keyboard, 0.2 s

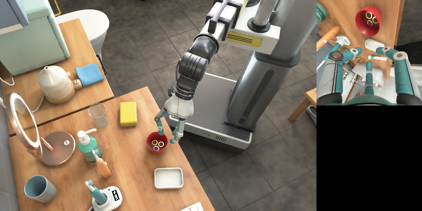R 36 768 363, -26 83 -50, 94 11 -31, 39, tips 0 -28 146, 24 14 146, -24 14 146. Camera 901, 0 85 53, 100 0 0

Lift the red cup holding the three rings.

> f16
